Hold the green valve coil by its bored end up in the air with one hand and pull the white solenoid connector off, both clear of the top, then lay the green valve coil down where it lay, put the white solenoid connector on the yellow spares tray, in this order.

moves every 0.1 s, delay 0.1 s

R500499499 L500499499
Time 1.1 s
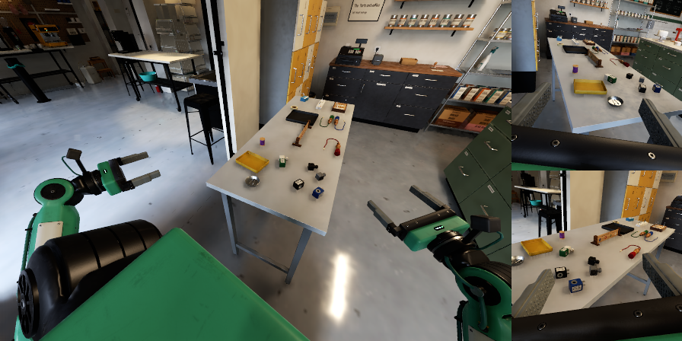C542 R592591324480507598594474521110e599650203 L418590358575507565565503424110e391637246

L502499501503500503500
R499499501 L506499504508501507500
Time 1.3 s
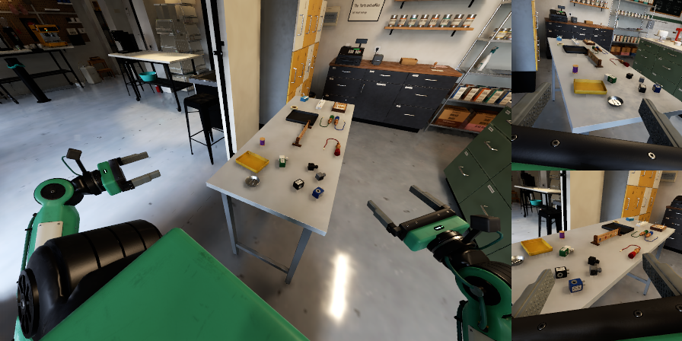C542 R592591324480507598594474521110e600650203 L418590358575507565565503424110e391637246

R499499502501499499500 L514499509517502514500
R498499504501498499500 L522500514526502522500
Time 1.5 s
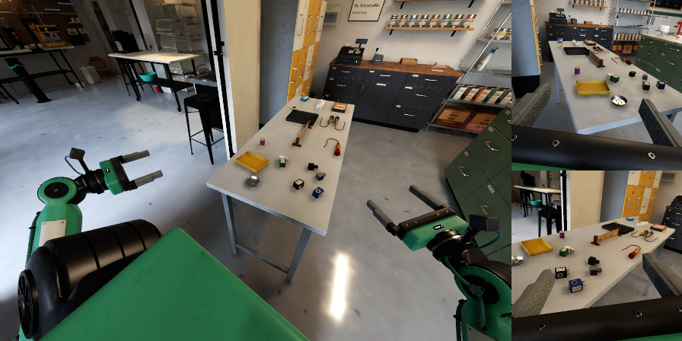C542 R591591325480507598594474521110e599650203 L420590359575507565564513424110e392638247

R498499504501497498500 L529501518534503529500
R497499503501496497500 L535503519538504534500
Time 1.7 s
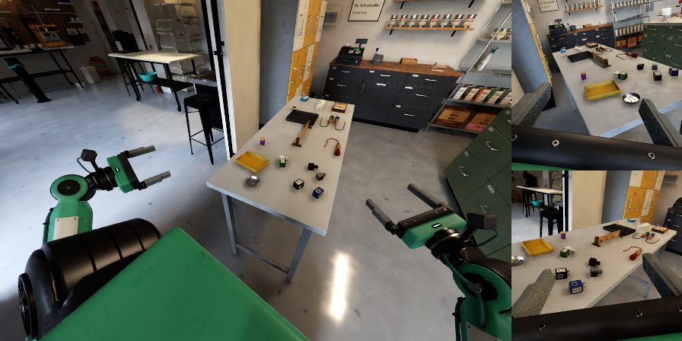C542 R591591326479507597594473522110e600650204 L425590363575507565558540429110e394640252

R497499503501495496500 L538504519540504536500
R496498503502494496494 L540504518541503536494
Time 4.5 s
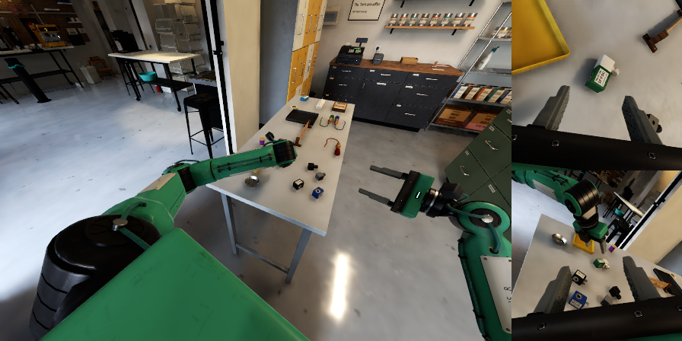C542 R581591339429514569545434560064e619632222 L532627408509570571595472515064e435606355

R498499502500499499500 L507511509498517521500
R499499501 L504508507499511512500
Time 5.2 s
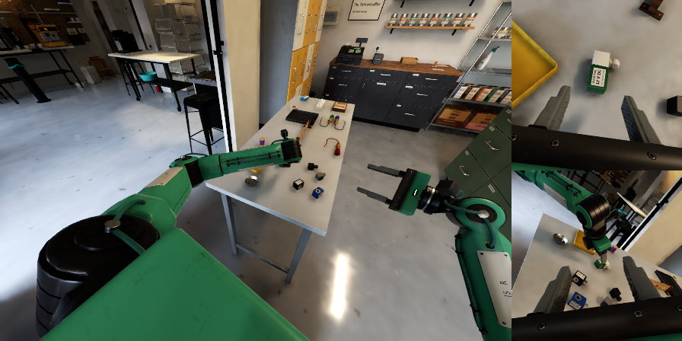C542 R580591341428515568544433561064e619631224 L535632412504573568600500494064e441601359

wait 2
R500498498 L500497498
hold
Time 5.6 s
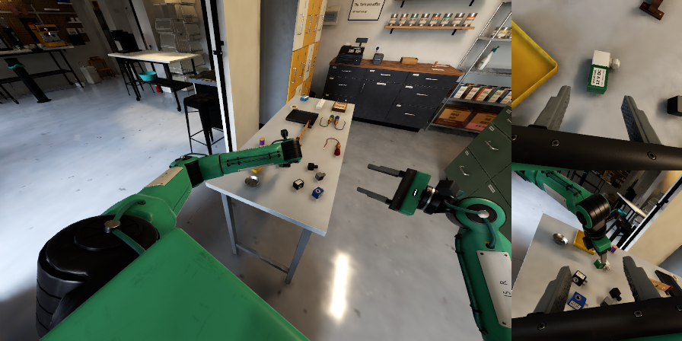C542 R580591341428515568544434561064e619631224 L535632412504573568600500494064e441601359

hold
hold
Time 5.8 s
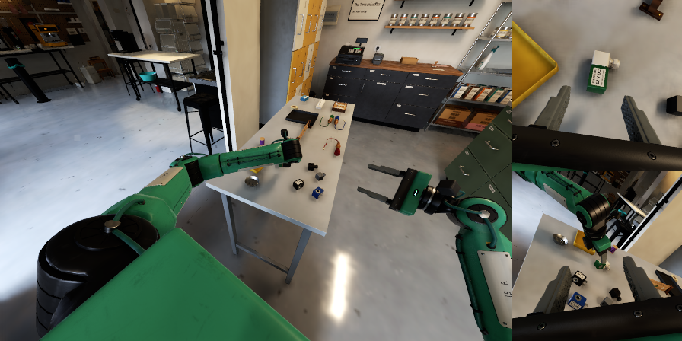C542 R581591340428515568544434561064e619631224 L535631412504573568600500494064e441601359

R499499499 L500502502
L501507505500500500494
L501513511500501500500
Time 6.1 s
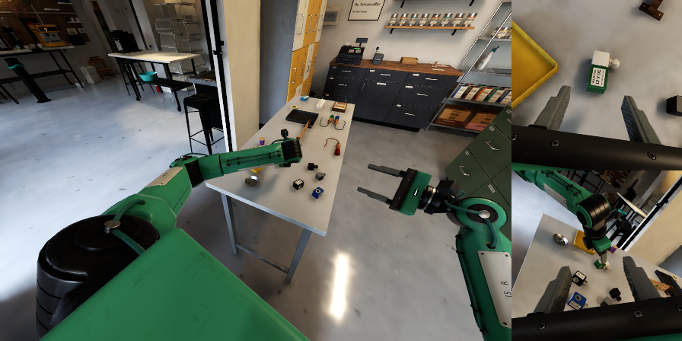C542 R581591340428515568544434561064e619631224 L535631412504573568600500494064e442601359

L502518515500501500490
L501520517
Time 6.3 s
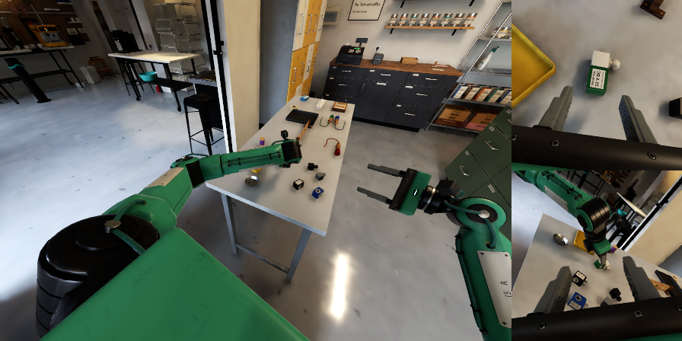C542 R580591340428515568544434561064e619631224 L536634414504573568600500493058e442602359

L501519516500500500495
L501515514
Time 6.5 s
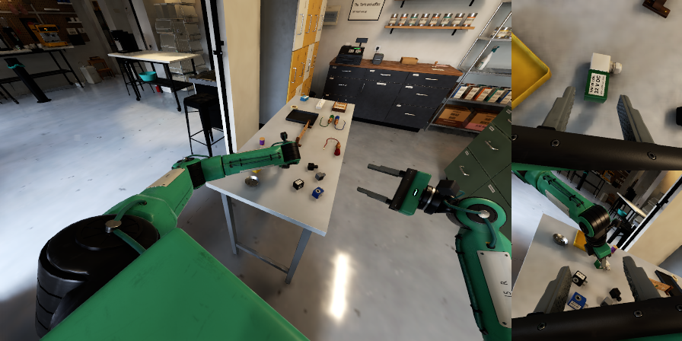C542 R580591340428515568544434561064e619631224 L536639418504573568600500493053e443603358

L501512510
L500508506
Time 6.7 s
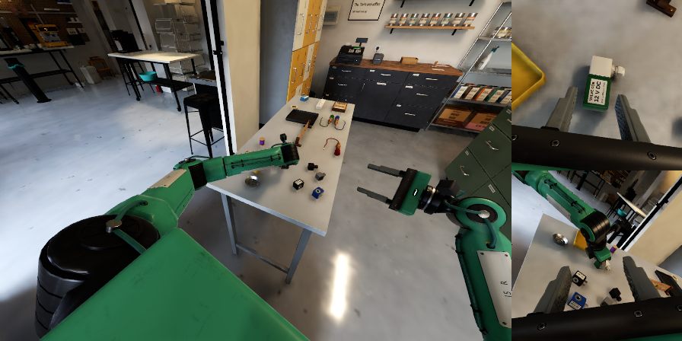C542 R580591340428515568544434561064e619631224 L536642421504573568600500493048e444604358

L499504503
L500500501
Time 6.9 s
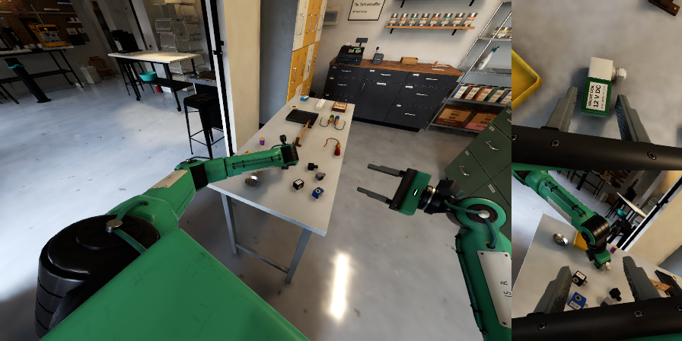C542 R580591340428515568544434561064e619631224 L536645423504573568600500493048e445604358

L500499500
hold
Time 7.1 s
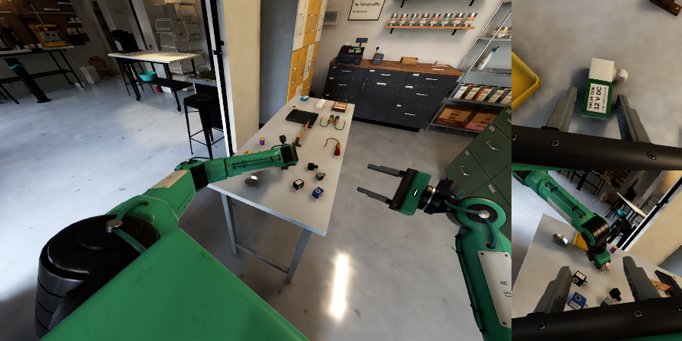C542 R580591340428515568544433561064e619631224 L536645423504573568600500493048e445604358

L499499499501500500460
L499499499501500500460
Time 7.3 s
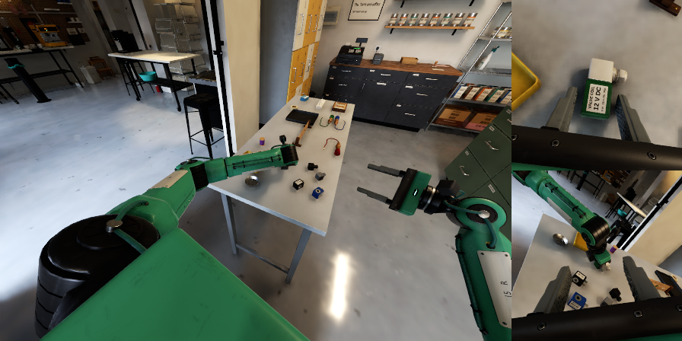C542 R580591340428515568544433561064e619631224 L537645424505573568600500493048e445604358

L500499499500500500460
L500498499500500500490
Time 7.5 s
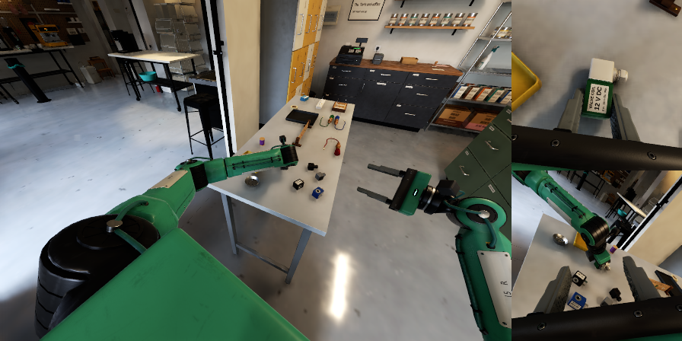C542 R580591340428515568544433561064e619631224 L536645424505573569600500493030e445605357

L500498499500500500490
L500498499500500500490
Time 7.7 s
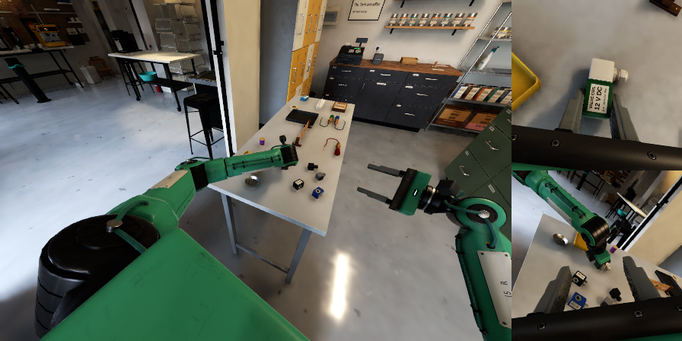C542 R580591340428515568544434561064e619631224 L536645424504573568600500493030e445605357

hold
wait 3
R499499502501499500500 L499491498
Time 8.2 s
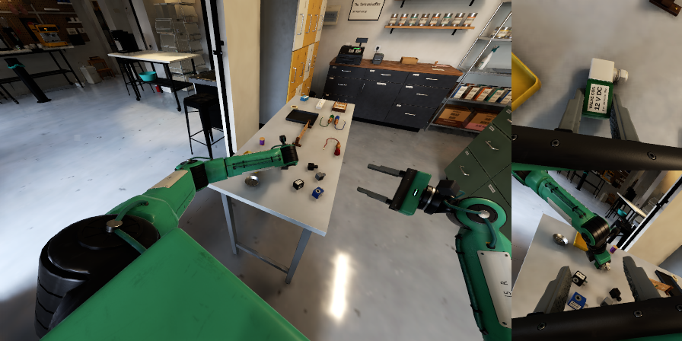C542 R580591340428515568544434561064e619631224 L536645424504573568600500493030e445604357

R498499507501499499500 L500482497500501499500
R495499513501497497500 L501471495499505497500
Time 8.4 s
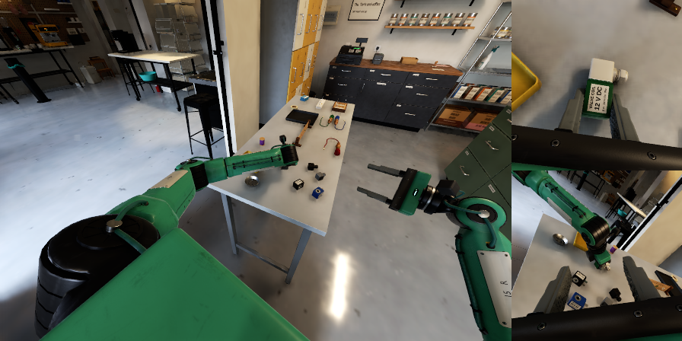C542 R580591341428514568543433561064e619631224 L536644423504573568600500493030e445604358

R493500516503495495500 L502464491498510495500
R492500517504492493500 L502464488498514493500
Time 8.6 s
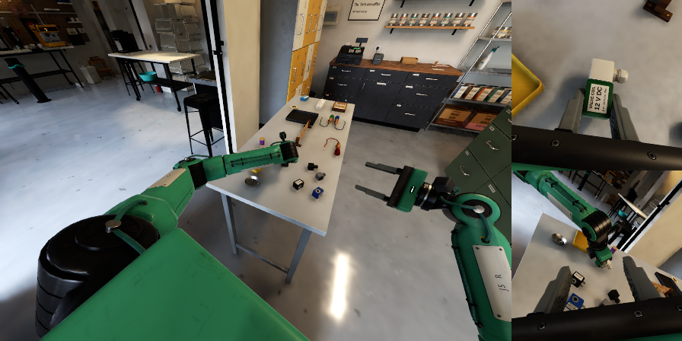C542 R579591344427515566541432561064e618630227 L537639423508573567600499490030e443602358

R491501516504491492500 L503470486498516491500
R491501515505491491500 L503476483497517491500
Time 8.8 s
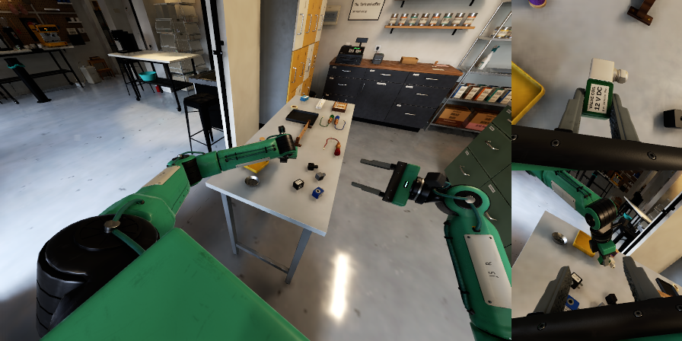C542 R578591347424517563534429561064e618628232 L537631420517574565598494481030e438600359

R491503514505491491500 L504477481497518491500
R491503513505490490500 L504478478497518491500
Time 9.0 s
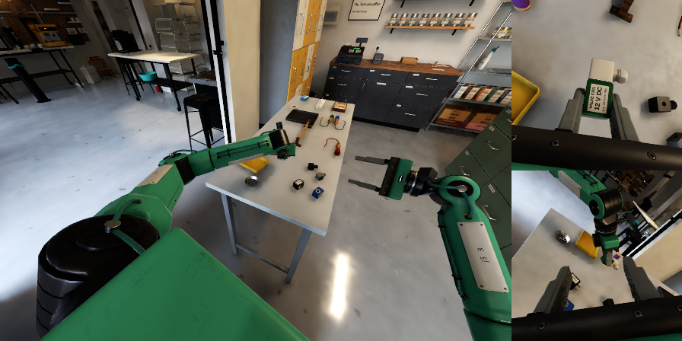C542 R576591351421520558526425560064e617625237 L538627417530574561594487470030e432598358

R490502512505490490500 L503480476497517491500
R490503511505490491500 L502482473497517491500
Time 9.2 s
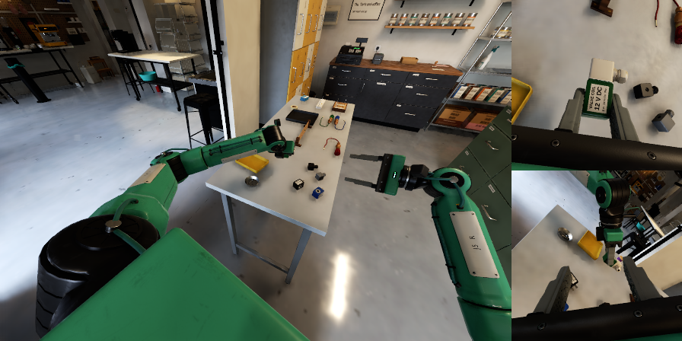C542 R574592354418523553516421559064e617622242 L539622413542573554589480458030e427596358

R490504511505491491500 L503483470497518491500
R489505510505491491500 L503484467496518491500
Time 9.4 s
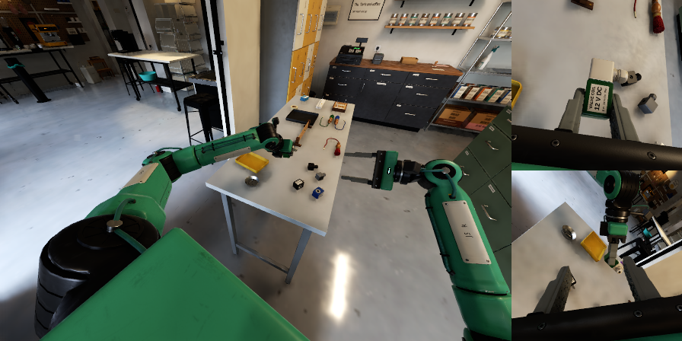C542 R572593357416527548506418557064e616619247 L539619408552571547582474448030e422595356

R489505508505490491500 L502485465496518491500
R489505507505490491500 L502487463497518491500
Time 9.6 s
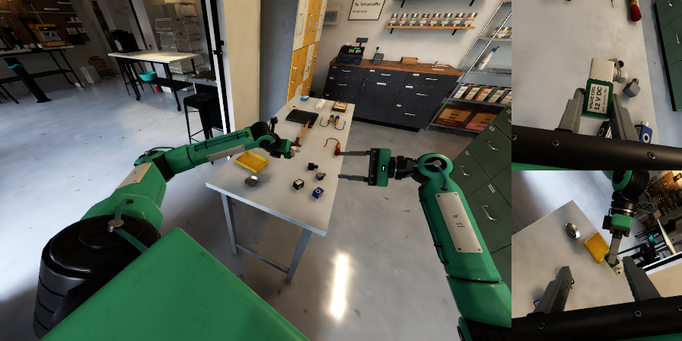C542 R570594359415531543497416554064e615616251 L540616401562568538573467439030e417593355

R489506507505491491500 L501489460497518491500
R488506506505491491500 L501490457496517491500
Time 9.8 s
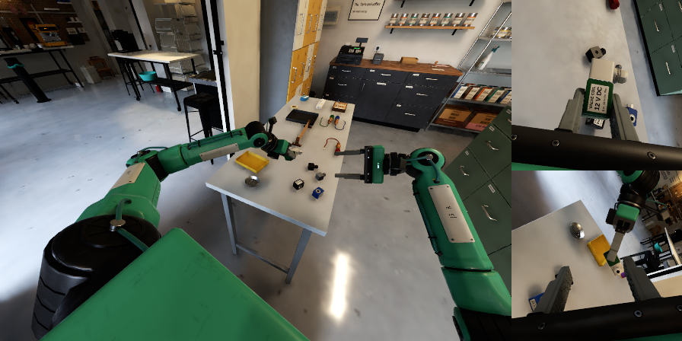C542 R568596361414535538488415551064e614613254 L540613394571565528562462432030e412592354

R488506504504491491500 L501492455496517491500
R488506504504492492500 L500493453497515492500
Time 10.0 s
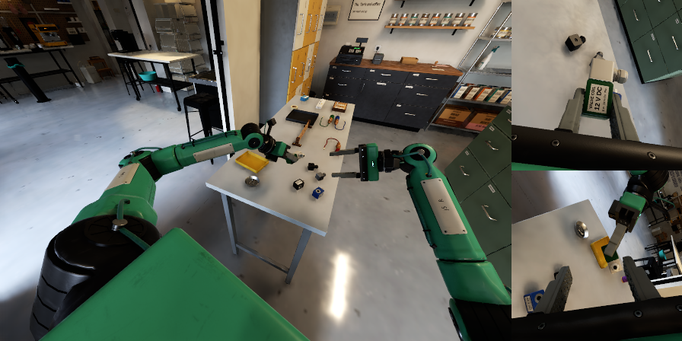C542 R565597363414539533479414546064e613611258 L540611386577561517551456426030e408591352

R488506504503494494500 L500495453498512494500
R491505502502497497500 L499497463499507497500
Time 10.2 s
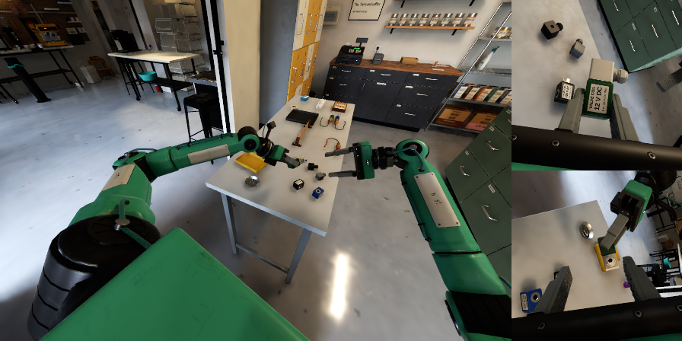C542 R563599364415543529471414542064e611608261 L540610376582556507540452422030e405591350

R493503501501499499500 L500499476
L500500488
